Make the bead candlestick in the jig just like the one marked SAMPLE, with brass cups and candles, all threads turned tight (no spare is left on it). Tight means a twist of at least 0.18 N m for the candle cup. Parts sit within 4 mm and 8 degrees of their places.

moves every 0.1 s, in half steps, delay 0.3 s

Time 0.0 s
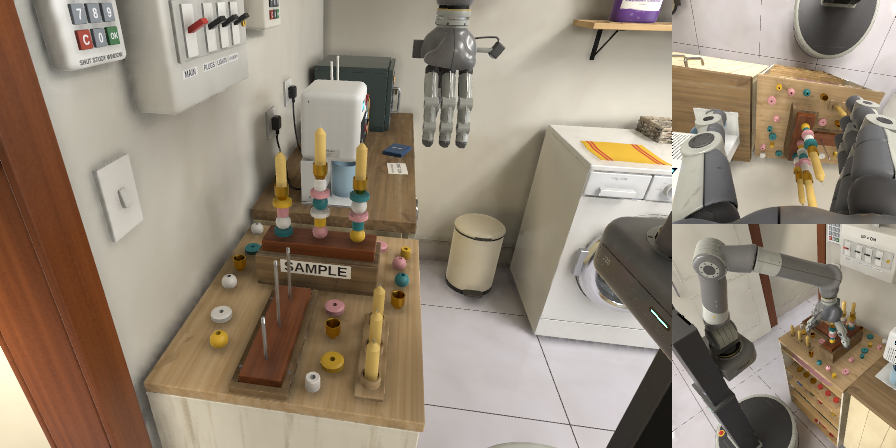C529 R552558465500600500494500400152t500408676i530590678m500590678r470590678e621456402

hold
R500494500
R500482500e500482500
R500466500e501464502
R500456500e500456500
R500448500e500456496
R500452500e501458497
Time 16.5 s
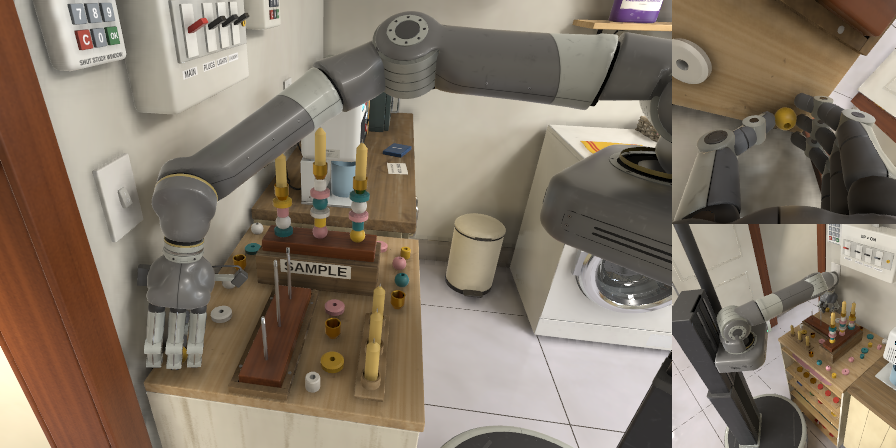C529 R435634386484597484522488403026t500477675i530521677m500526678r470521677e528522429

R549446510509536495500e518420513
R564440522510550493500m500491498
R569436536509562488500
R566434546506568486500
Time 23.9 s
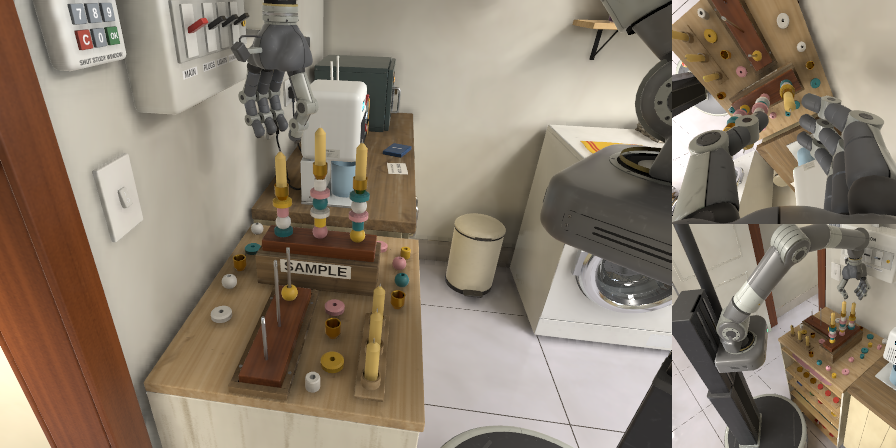C529 R476557454498600499432499573042t500466676i530531678m500532678r470531678e571458442

R527582567495538498500
R529596550497534499500
R531604540499532498500
R530608527496528497500e494542535
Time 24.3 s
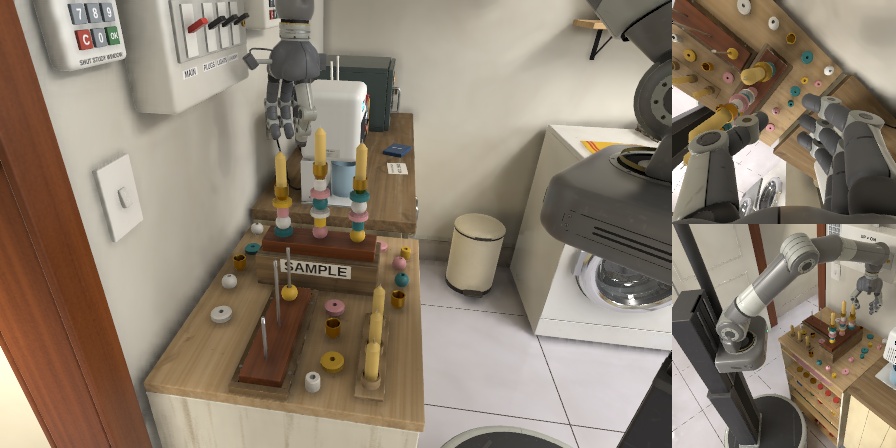C529 R481570473498600494460505592042t500467676i530531678m500532678r470531678e571465451

R527610520496528497500e492546536
R526612515498526496500e487548532
R525610514498526496500
R524608510496524497500
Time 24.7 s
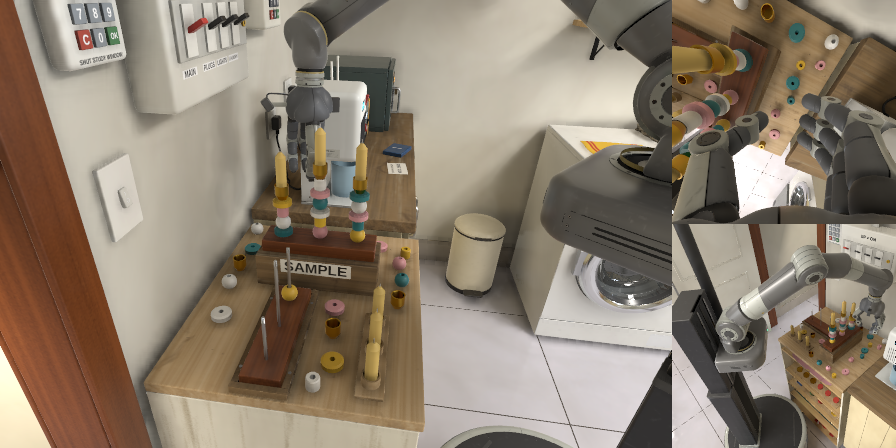C529 R487594480499600491483508598042t500466676i530531678m500532678r470531678e569475459

R518600508496522497500
R512576505497516499500
R505550502498508501500
R505526502
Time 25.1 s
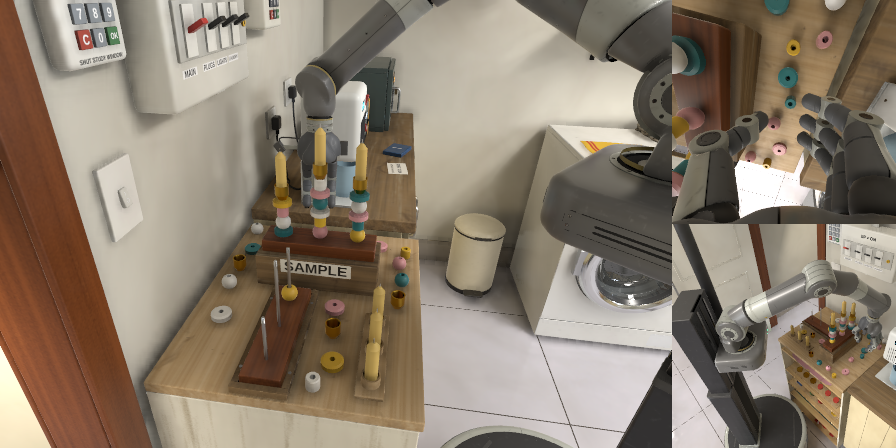C529 R493621482500599488504512599042t500467676i530531678m500532678r470531678e565487465

R503510501
R500502500
hold
hold
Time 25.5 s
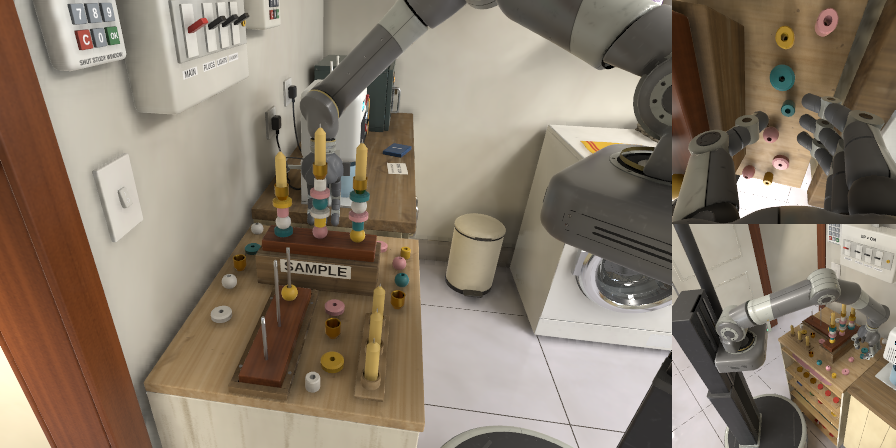C529 R493626482500599487506513599042t500466676i530531678m500532678r470531678e564492467

R500500500
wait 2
R500508500m500499499
R501516502t500503499i500499500m500497499r500499500
R501528502t500503501i500498501m500496500r500498501
R500538500t500501500i500500501m500499500r500499500
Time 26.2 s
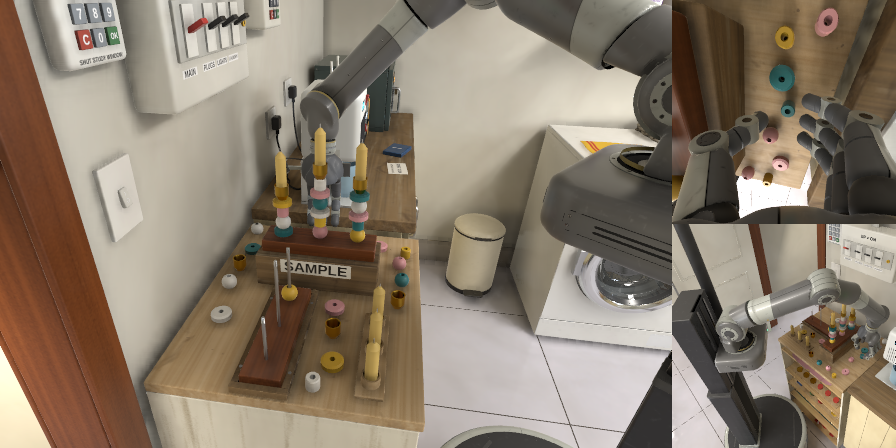C529 R493626482499599488506512599042t500466676i530531678m500532678r470531678e563492467

R500534500t500504500i500498500m500498500r500498500
R500522500t500501500m500499500
R502512499t500504499i500497499m500498500r500498500
R500506500t500501500i500499500m500500501r500499500
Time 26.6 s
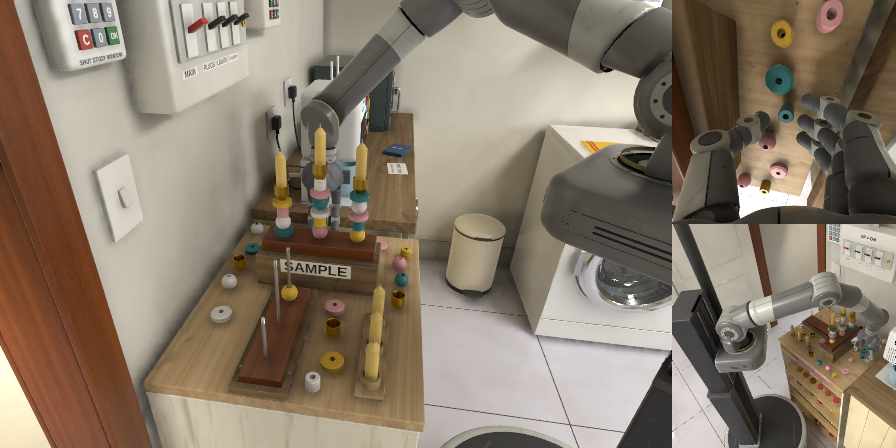C529 R493633483500599487506513599037t500468676i530531678m500529678r470530678e561497467

Rt500504500i500498500m500498500r500498500
Rt500500501i500500501m500499500r500499500
Rt500499501i500499500m500500499
Rm500501500
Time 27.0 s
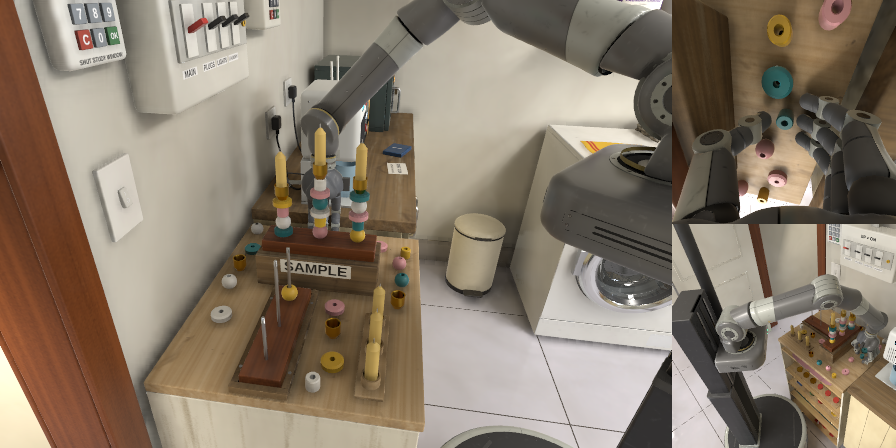C529 R493636483499599488506513599034t500471675i530529678m500528678r470529678e561499468

R502500499500502500500t500504500i500495500m500496500r500496500
Rt500506500i500490500m500490500r500490500
Ri500495500m500494500
Rt500505500i500495500m500495500r500495500
Rt500502500i500499500m500500499r500501500
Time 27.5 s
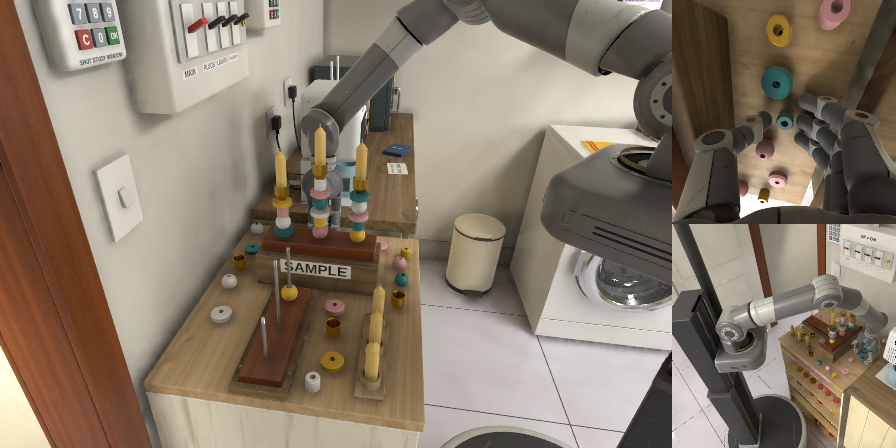C529 R494636482499599488506512599027t500474676i530524678m500524678r470525678e561498468

Rt500504498i500498499m500498499r500501499
Rt500507497i500497499m500496499r500499499
Rt500508497i500496499m500495499r500497499
R500498500m500493498
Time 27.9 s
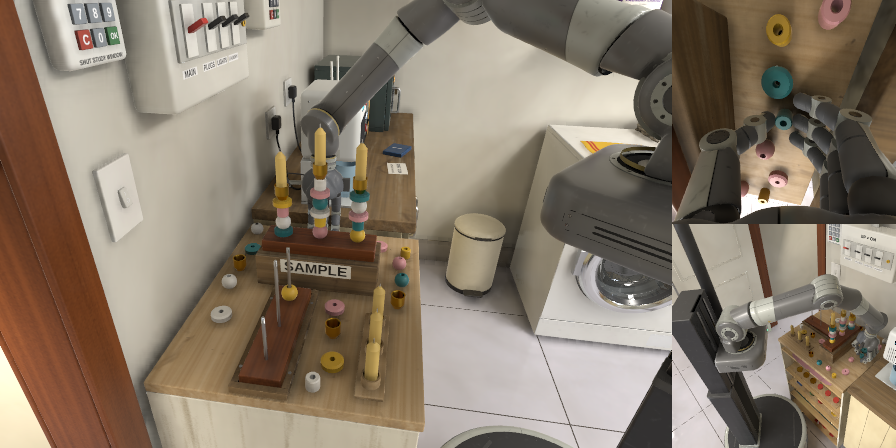C529 R494636482499599488506512599022t500477676i530520678m500522678r470520678e561498468

R500490500r500497500
R500478500i500498500m500491498
R496452497503500501500e513468495
R493426495503502501500e516448487
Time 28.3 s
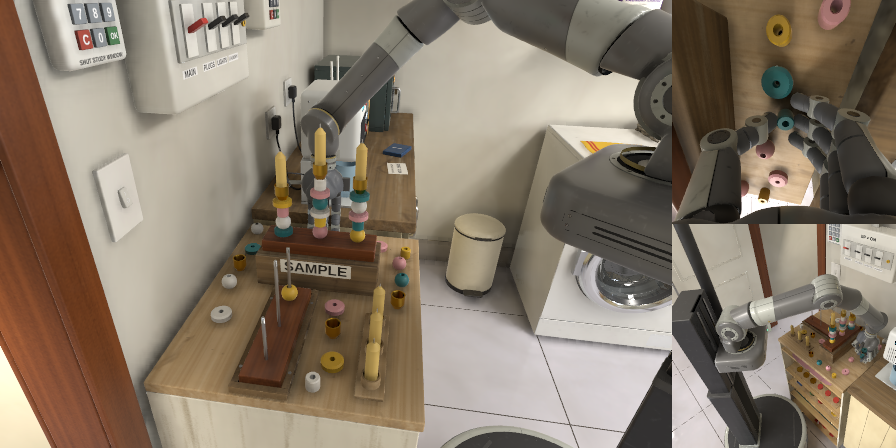C529 R494635482499599488506512599019t500480675i530516677m500522678r470518677e561498467

R489404488503506501500m500490497r500499500e514432475
R484394483504508500500e516426466
R482390480505508502500
R483388477505506502500
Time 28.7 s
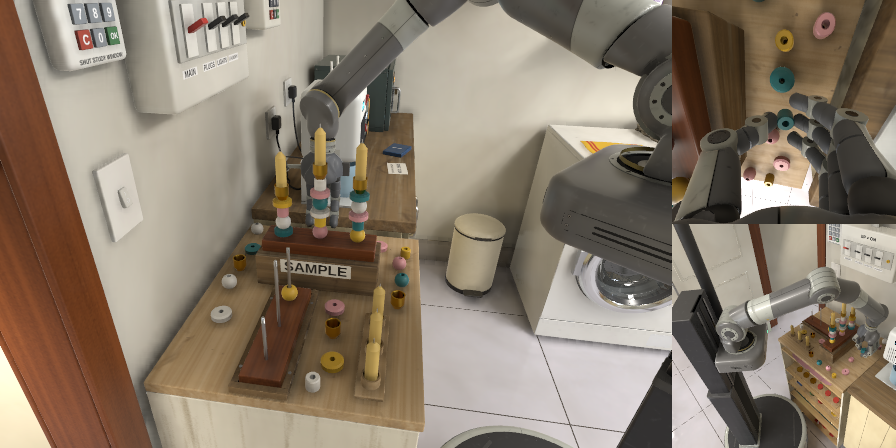C529 R492620481498599490508510599019t500480675i530515677m500522679r470516677e564486464

R482388475504506500500
R482390471504504500500
R481394465503500501500
R480396459503494501500e519454463
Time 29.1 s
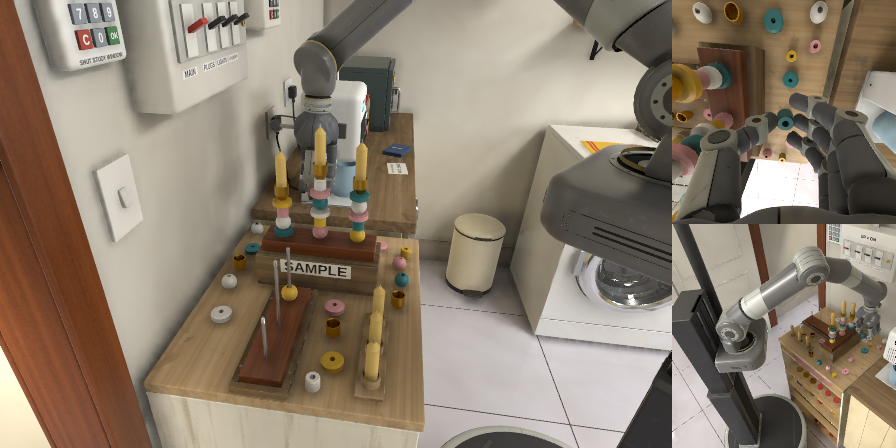C529 R488591476496600495514505599019t500480675i530515677m500522679r470516677e568470454

R480402450503484501500
R479410441503472501500
R478428425502462499500
R480448416502456499500
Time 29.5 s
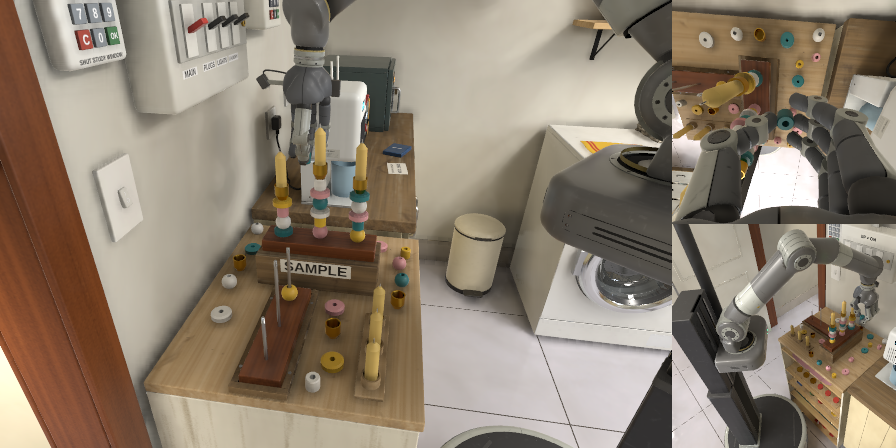C529 R484571467495600498508503600019t500480675i530515677m500522679r470516677e573458445

R485476413502454499500
R488502411501454497500
R493532411500454496500
R496556412500456496500
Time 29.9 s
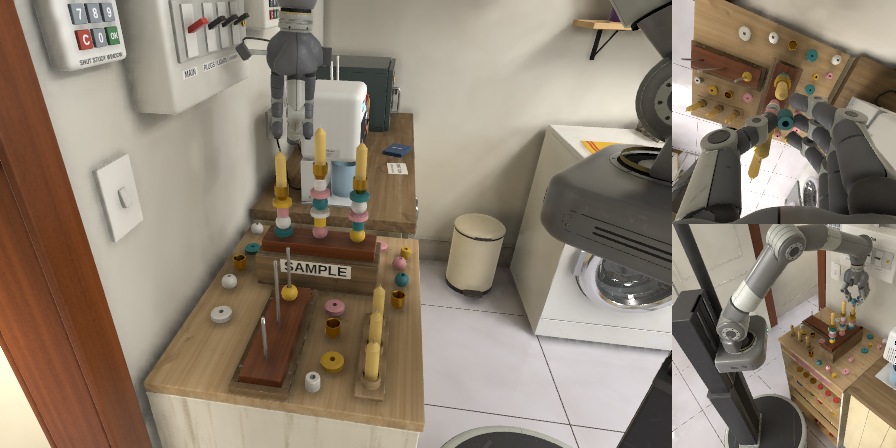C529 R480559449495600498476501597019t500480675i530515677m500522679r470516677e574453437

R499574421497462495500e463528504
R502586431497464495500e460538510
R505592445497468495500t500505499m500489496e458542511
R505588459498472496500e460540510
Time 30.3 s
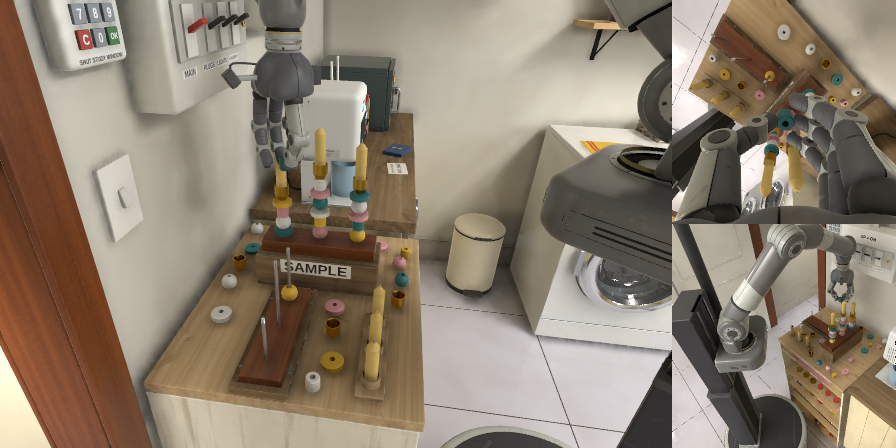C529 R479570430500600497446502584019t500480675i530515677m500522679r470516677e567457435

R503566476499480498500
R503540489497490499500
R503518496498496501500
R502506499
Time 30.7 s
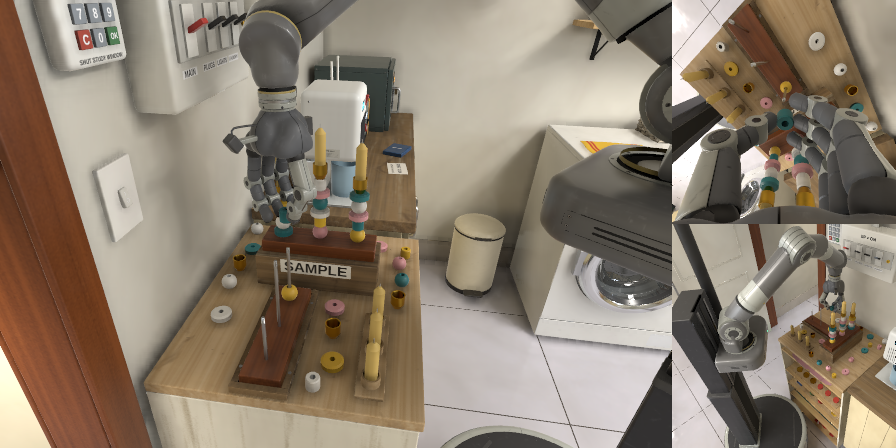C529 R479590420504600496428506570019t500479675i530515677m500521678r470516677e558465437

R500502500
hold
hold
hold
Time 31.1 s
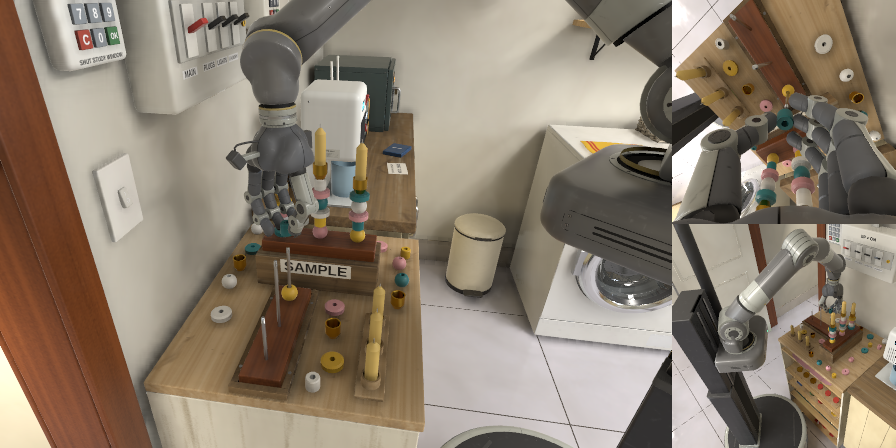C529 R480592420504600496428506569019t500479675i530515677m500521678r470516677e557467438

hold
R502508499503500501500
R502516499
R499522498504500503500
R500524500506500503500
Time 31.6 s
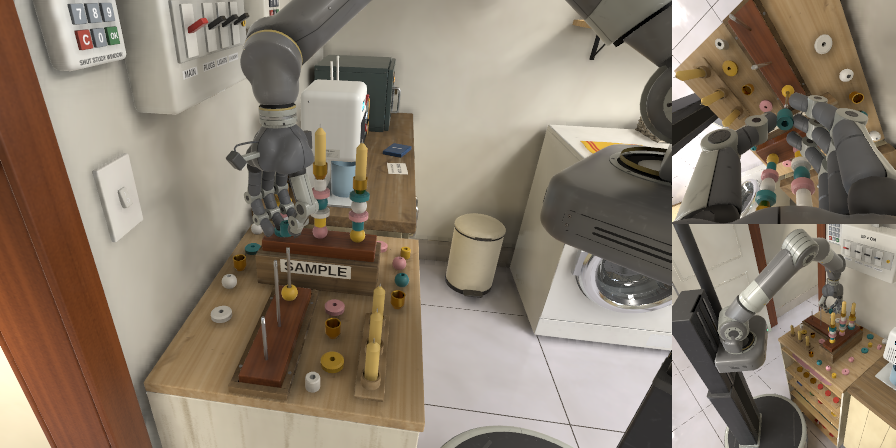C529 R480593420504600497428505569019t500479675i530515677m500521678r470516677e557467438

R502524499
R500520500
R500520500
R500522500
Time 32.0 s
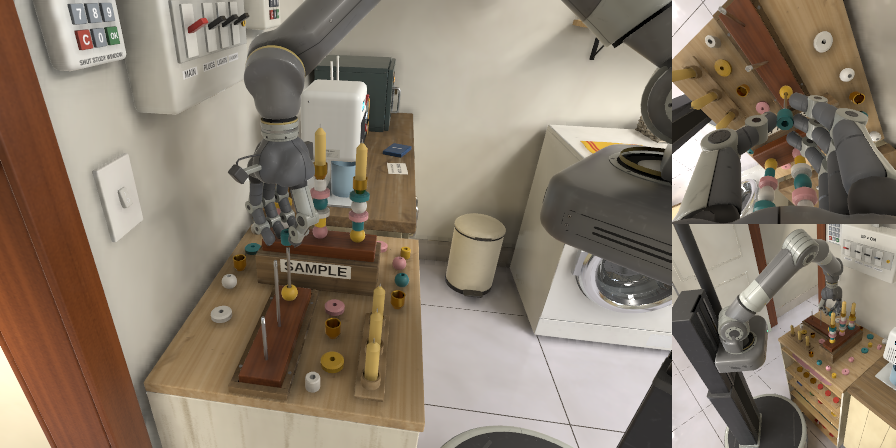C529 R480598420502600500428502569019t500479675i530515677m500521678r470516677e555468436

R502534499
R500546500
R500560500
R501568502e475542509
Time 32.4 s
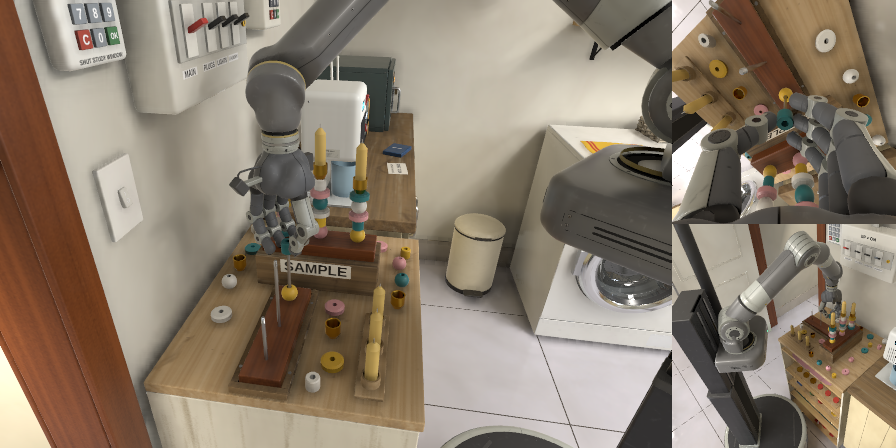C529 R480605420503600500428502569019t500479675i530515677m500521678r470516677e552471437

R500560500e478538510
R500544500
R500526500
R500512500
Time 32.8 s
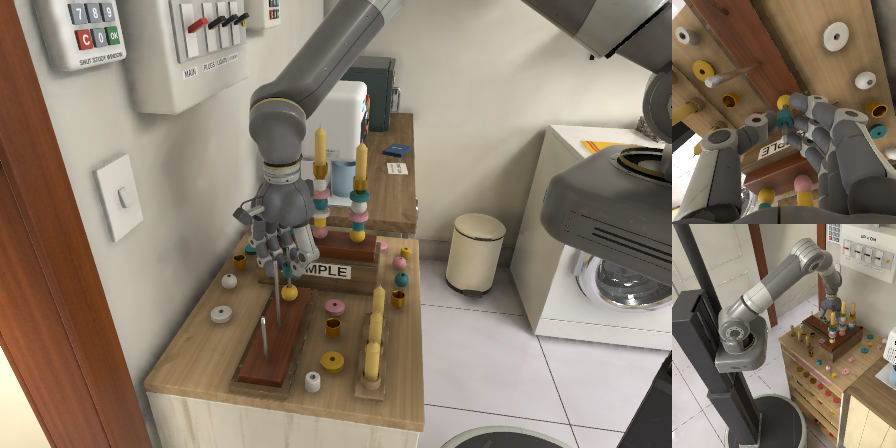C529 R480617420503600499428502569019t500479675i530515677m500521678r470516677e547480438

hold
hold
Rt500504499i500499500m500492497r500499500
Rt500501500m500497499r500499500
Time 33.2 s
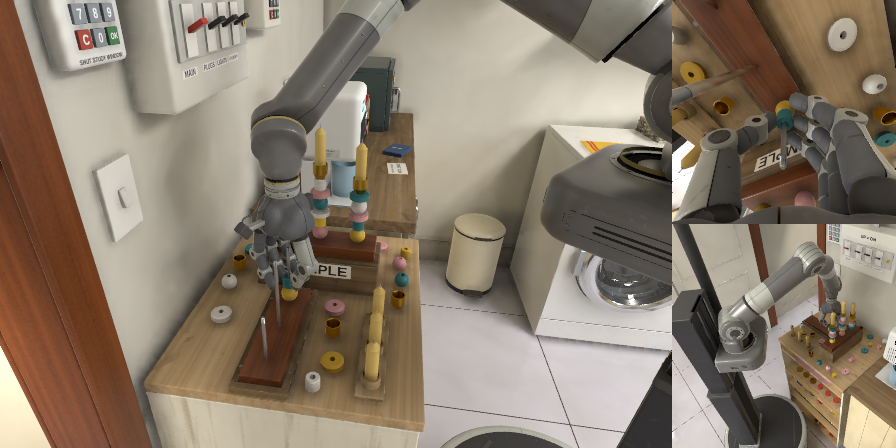C529 R480621420502600500428502569019t500479675i530515677m500521678r470516677e545482438

Rt500499500i500501500m500501500r500501500
Rt500498500i500503500m500502500r500503500
Rt500497500i500505500m500503500r500505500
Rt500496500i500506500m500504500r500506500
Rt500489500i500513501m500509500r500513501
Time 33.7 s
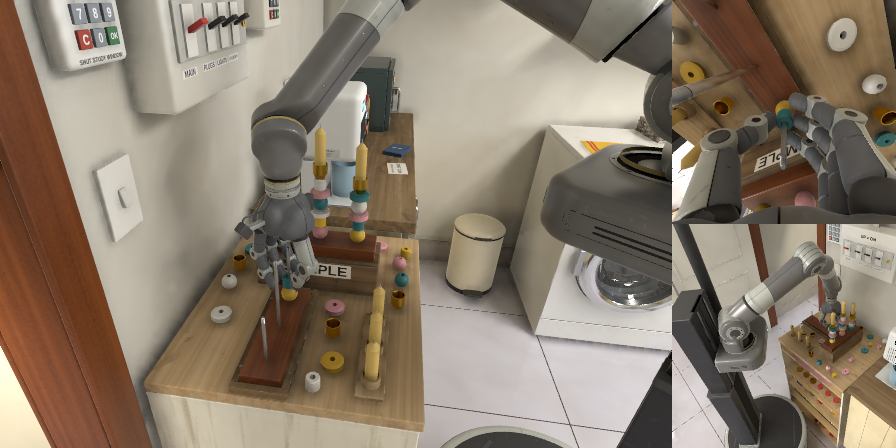C529 R480621420502600500428502569022t500478676i530515677m500523678r470515677e545482438

Rt500491500i500512501m500507500
Ri500510501r500509501
hold
Rt500498500r500502500
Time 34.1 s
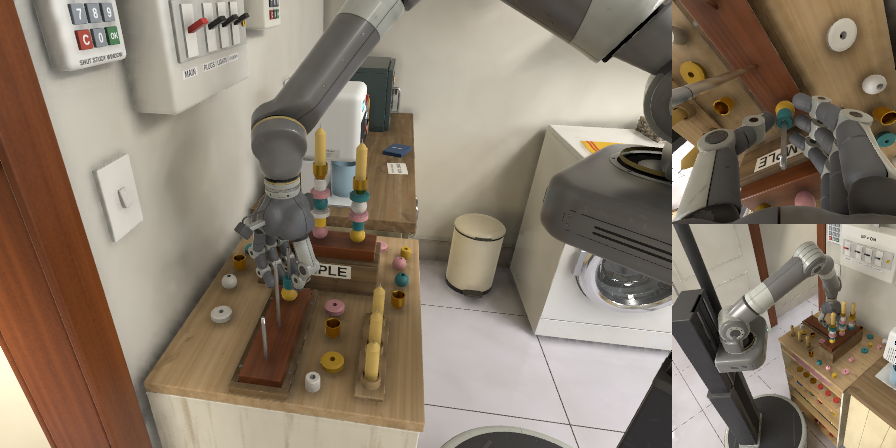C529 R480621420502600500428502569037t500470676i530526678m500530679r470527678e545482438

hold
Rr500501500
R500492500
R501480502
R501458502
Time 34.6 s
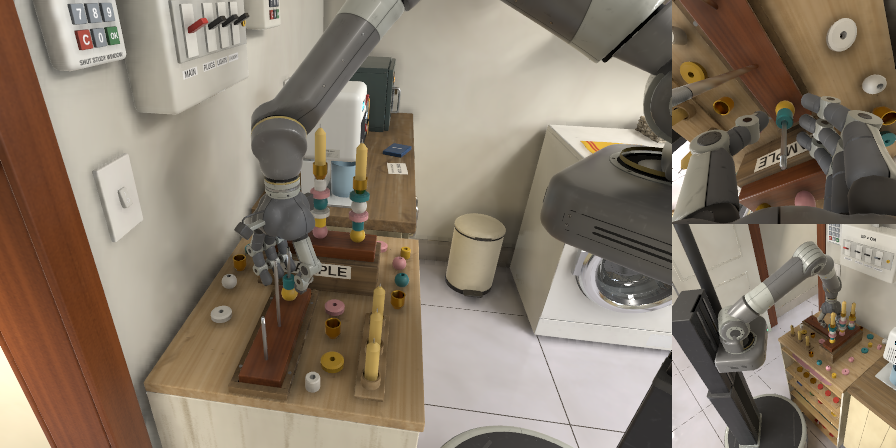C529 R480621420502600500428502569042t500466676i530531678m500532679r470531678e545482438

R498438501
R498414501500502500500
R500394500500504500500
R501386506501512502500e549440490
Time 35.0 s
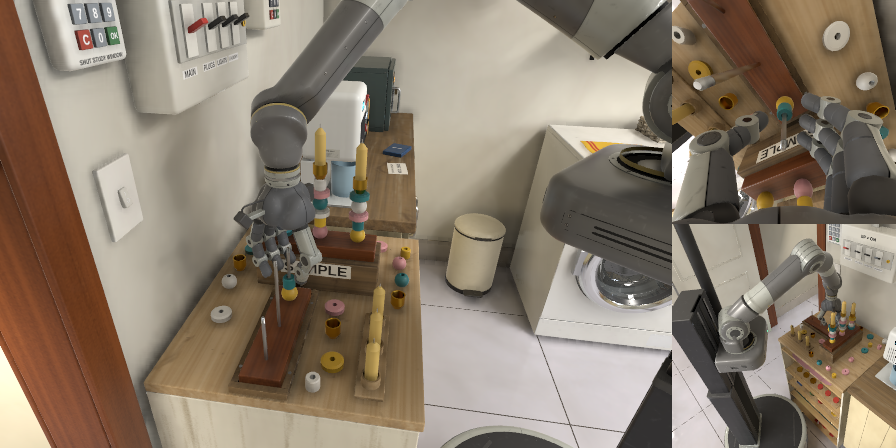C529 R480612420502600500428502569042t500466676i530531678m500532679r470531678e549476438

R500386513501522502500e551444489
R498390526501528502500e550448487
R498392538501532502500e545454487
R497400554501536502500e541464492
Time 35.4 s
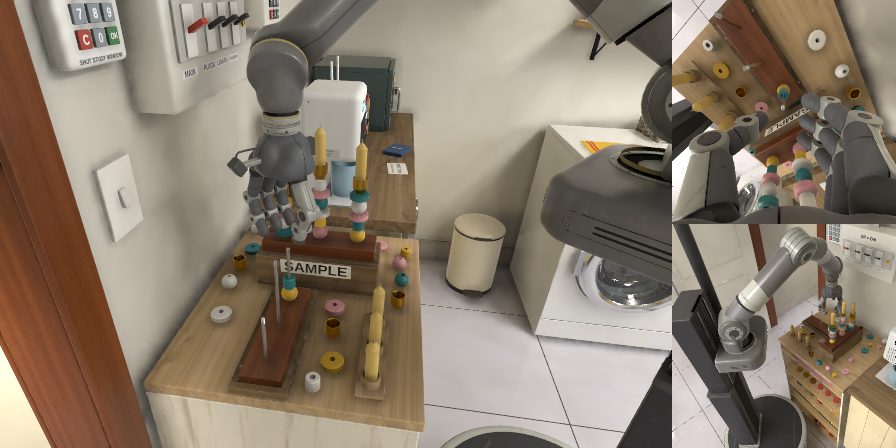C529 R480588421500600500435500576042t500466676i530531678m500532679r470531678e560463435

R496414568501540502500
R498436581498546501500
R505458586498550501500
R514484590499556498500
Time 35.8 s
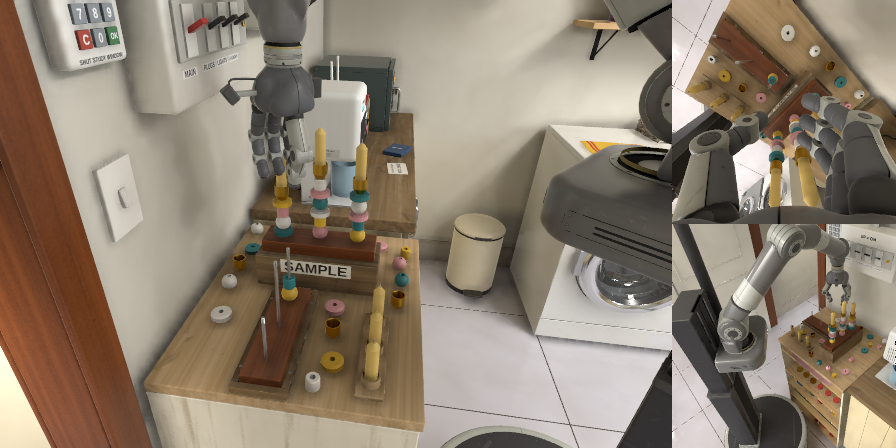C529 R479566433498600502458498591042t500466676i530531678m500532679r470531678e569454433

R522506588499564498500
R528528582497568499500
R534544577497568499500
R540562567500568500500e503512526
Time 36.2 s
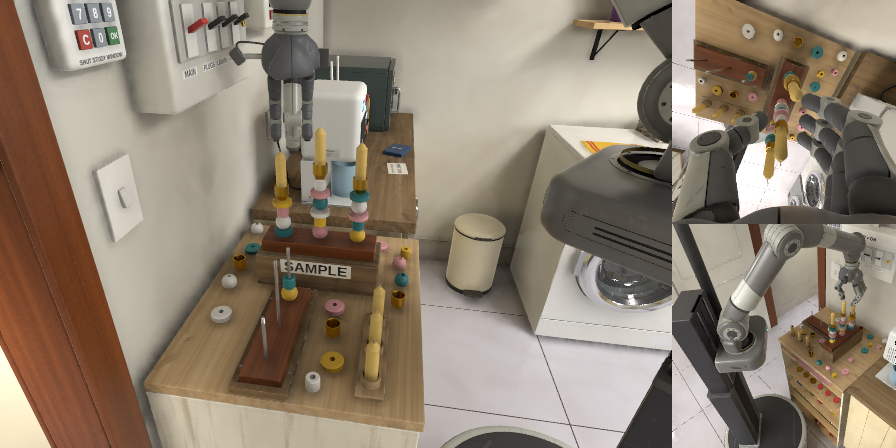C529 R482561452499600501501499600042t500466676i530531678m500532679r470531678e572453435

R544576556500566500500
R543586543500560500500
R542592532500554500500
R542598523500550500500
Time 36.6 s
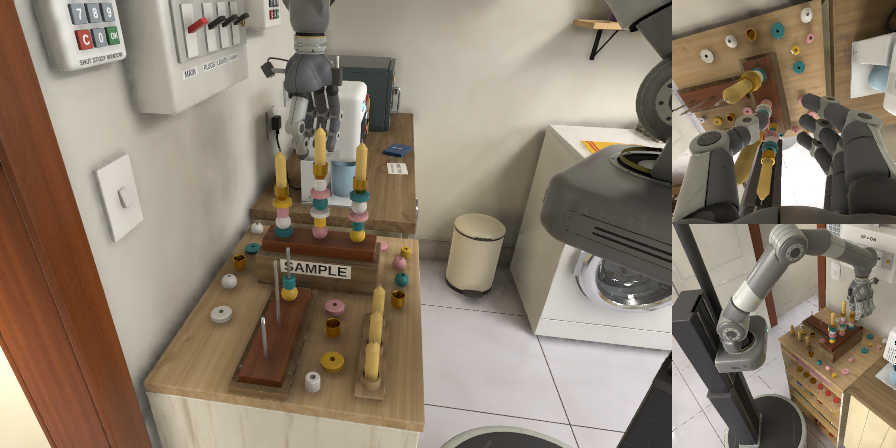C529 R490574467499600499551501586042t500466676i530531678m500532679r470531678e572456441

R541602517501546502500
R537604510503542501500
R534606504502540499500e469540519
R530604502502538499500e467546520
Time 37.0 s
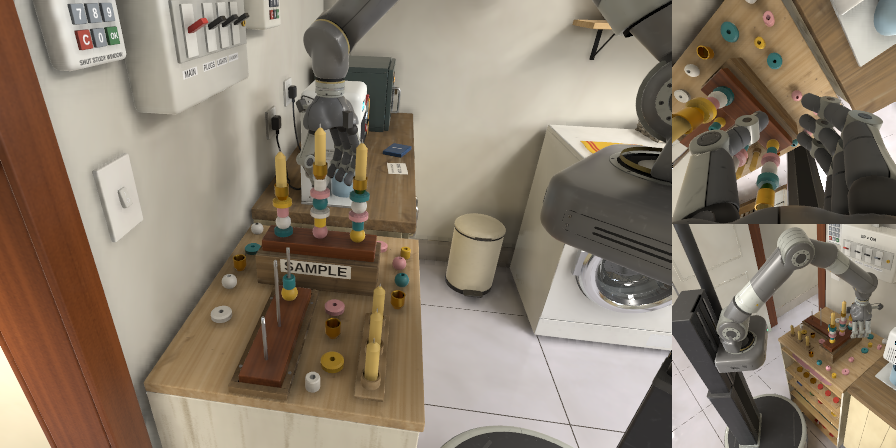C529 R500597473499600499581501559042t500466676i530531678m500532679r470531678e568462445

R526596502502532499500
R518570499502520499500
R508544498501510502500
R504522498501504502500
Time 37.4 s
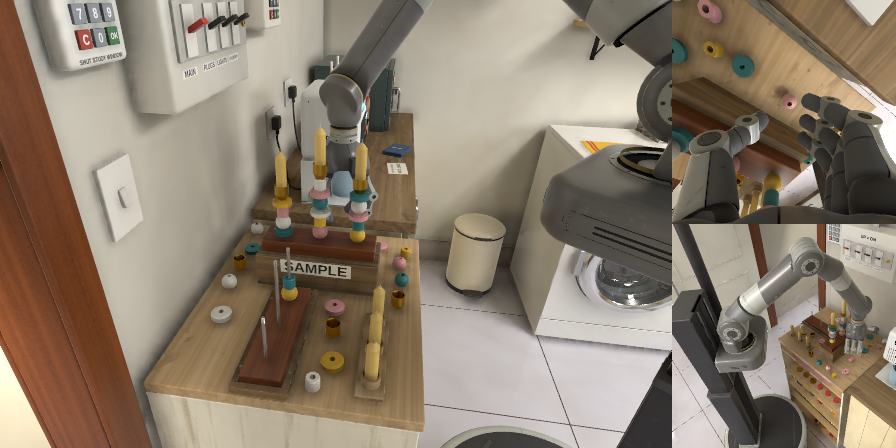C529 R506620474500600500594500533042t500466676i530531678m500532679r470531678e561472449

R503510501
hold
hold
hold
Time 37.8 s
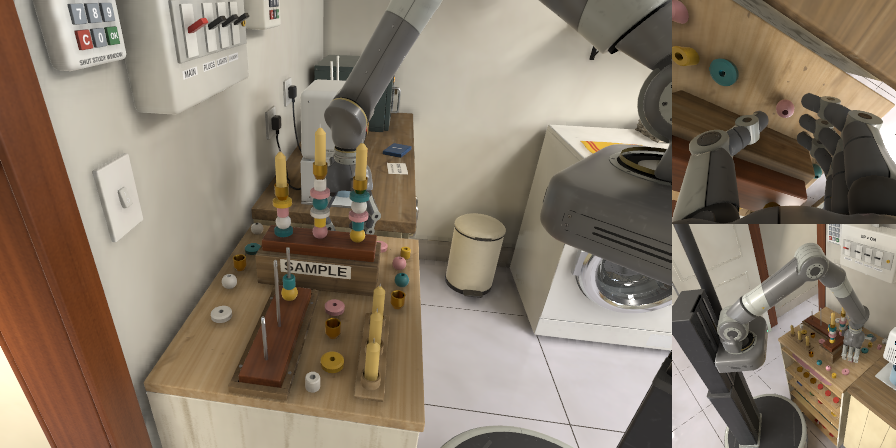C529 R508626474500600500596500528042t500466676i530531678m500532679r470531678e558476450

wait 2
R500508500
R502518499
R502530499
R500538500
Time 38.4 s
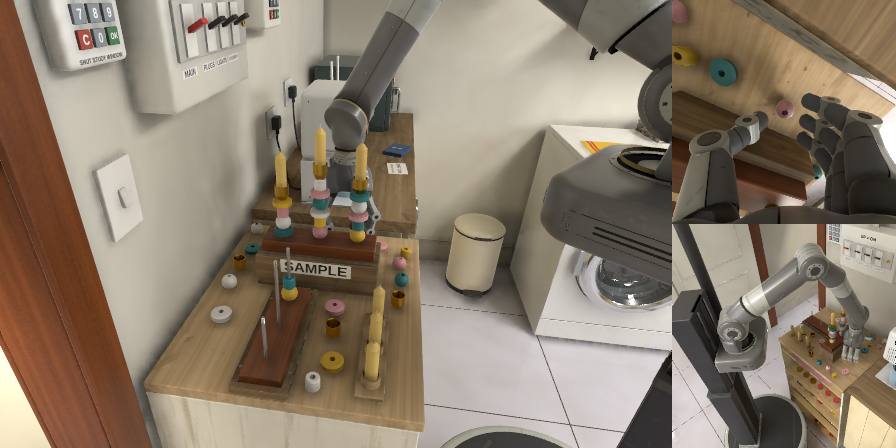C529 R507626474500600500596500529042t500466676i530531678m500532679r470531678e558476450

R500536500
R498524501
R502512499
R502504499
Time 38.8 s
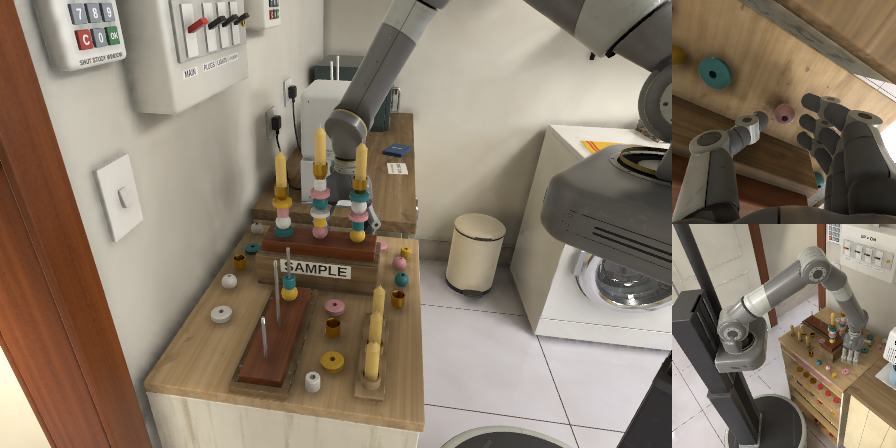C529 R508634474500600500596500529042t500466676i530531678m500532679r470531678e555481452

hold
hold
R501500502t500504500i500496500m500495500r500496500
Rt500505500i500495500m500494500r500495500
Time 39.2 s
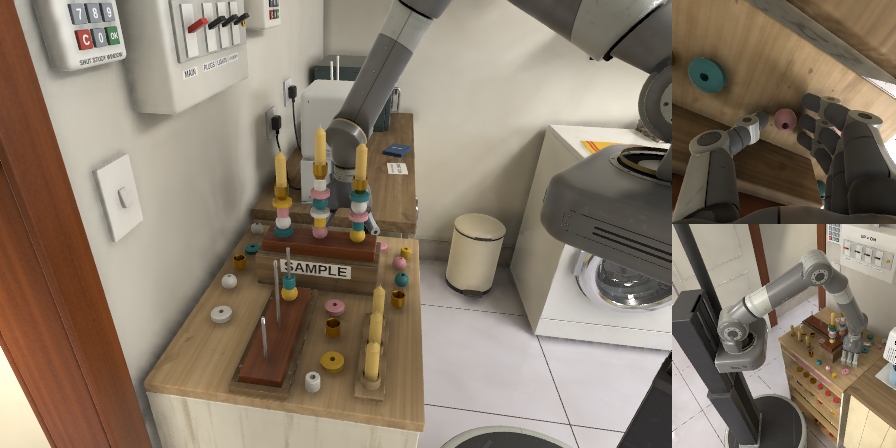C529 R508636474500600500596500529042t500466676i530531678m500532679r470531678e554483452

R500500500t500505500i500495500m500494500
Rt500505500i500495500m500494500r500495500
Rt500505500i500495500r500495500
Rt500501500i500499500m500499500r500499500
Rt500503499i500499500m500497499r500499500
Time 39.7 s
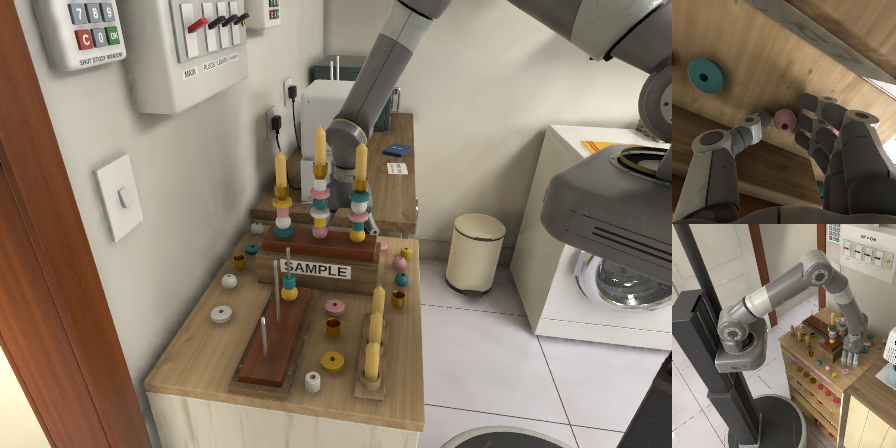C529 R508636474500600500596500529032t500471676i530527678m500526679r470527678e554483452

Rt500506498i500498499m500495498r500499499
R500498500t500508497i500497499m500494498r500497499
R500490500
R502476499t500508498i500497499m500493498r500497499
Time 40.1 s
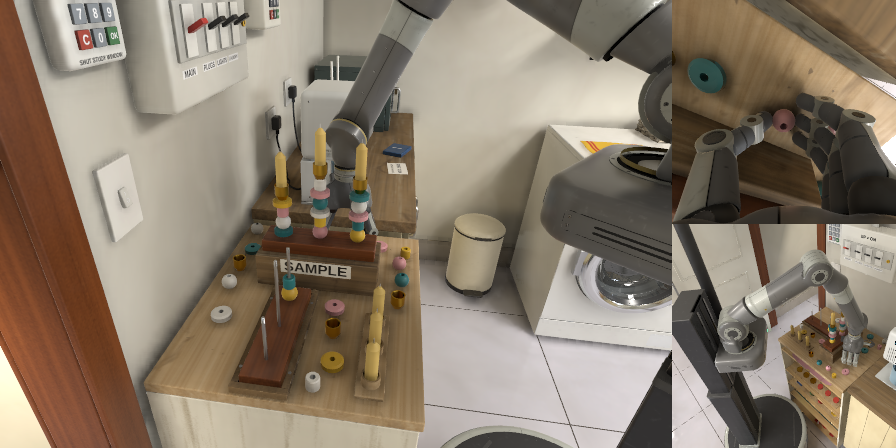C529 R508636474500600500596500529028t500473676i530524678m500524679r470524678e554483452

R504446498m500492498
R507418496t500506499e538440486
R511400494500498500500m500491498r500499500e550430482
R514392492t500506498i500499500
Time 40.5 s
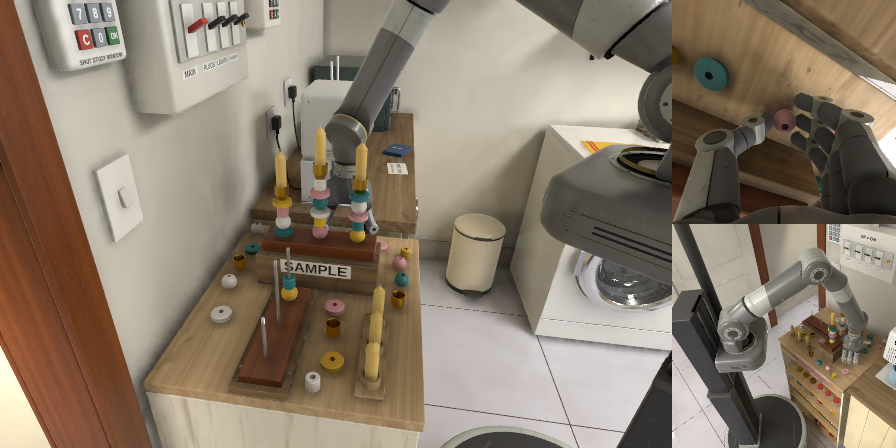C529 R508630474500600500596500529027t500475675i530520677m500525679r470521677e557478450

R513388491497496499500
R513386486497496499500
R513388486497496499500
R511388483499496498500
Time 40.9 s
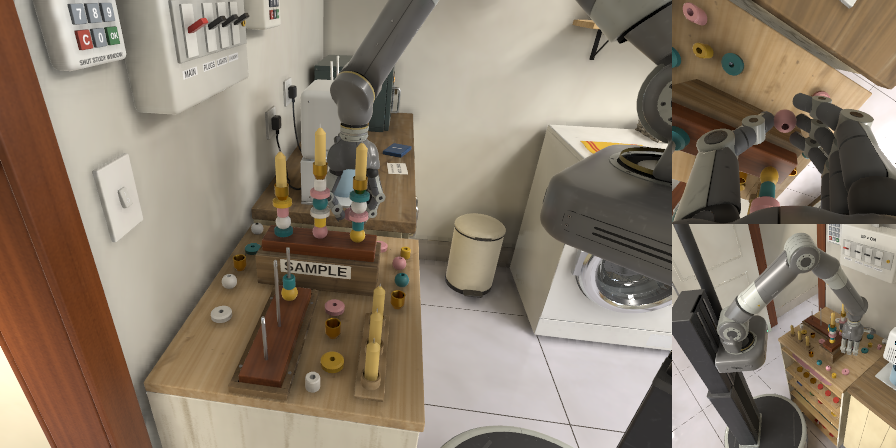C529 R511603472499600500595501531027t500475675i530519677m500525679r470520677e568461444

R511388478499496498500e556446456
R507388471497494499500
R504392466497494499500
R498400454499494498500m500490497r500499500
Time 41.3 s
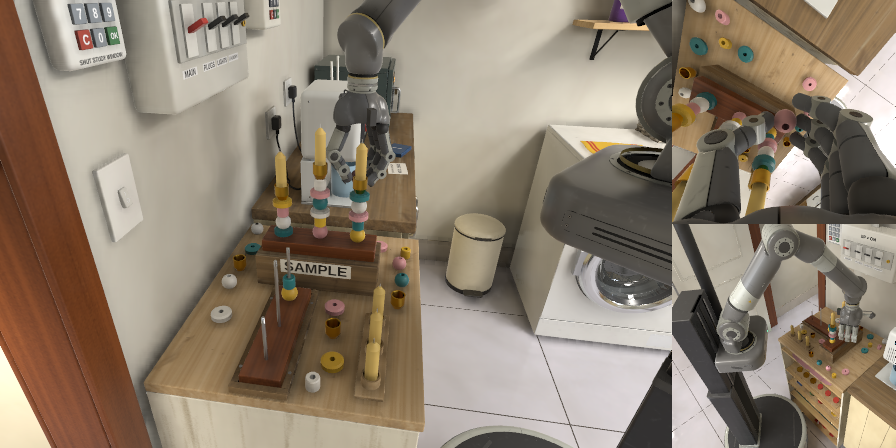C529 R513581468499600500594501533027t500475675i530519677m500525679r470520677e581448434

R487414439499494498500
R477428428499494498500
R469452421499494498500
R461478414
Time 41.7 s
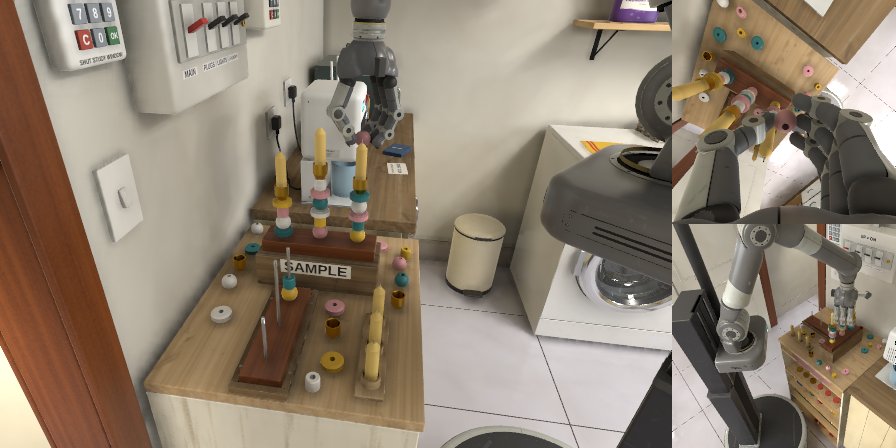C529 R513559458499600500593501538027t500475675i530519677m500525679r470519677e591439422

R452504410499500498500
R445526409499502498500
R441544411499504498500
R442554418500506500500e440528507
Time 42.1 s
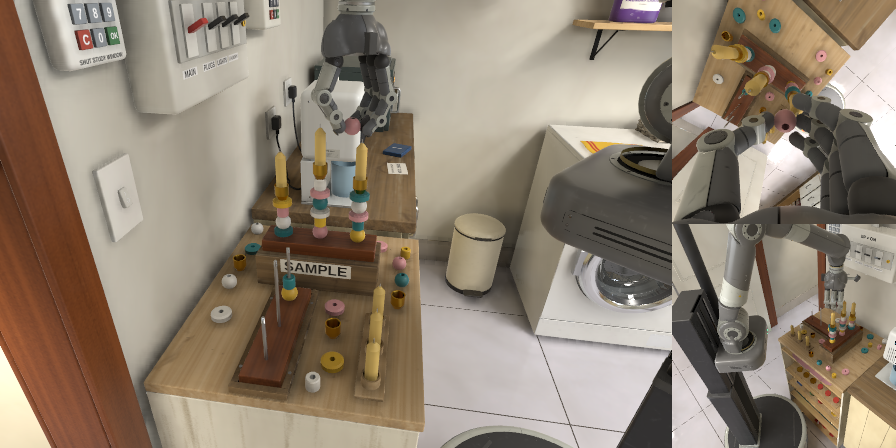C529 R503554437500600500592500539027t500475675i530519677m500525679r470519677e589438416

R445560423500506500500
R445564427500508500500
R443566428501508502500
R445568432501508502500
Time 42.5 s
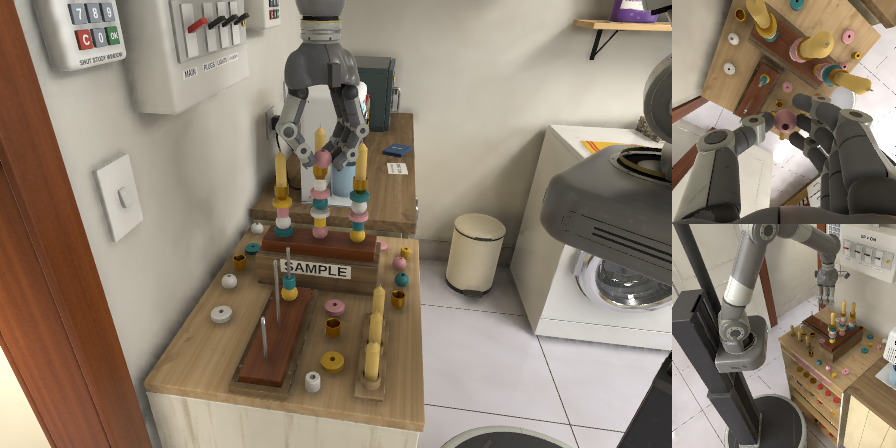C529 R491567418502600500594498535027t500475675i530519677m500525679r470519677e575444417

R453564439499506503500
R461556448499506503500
R474538469
R485520485
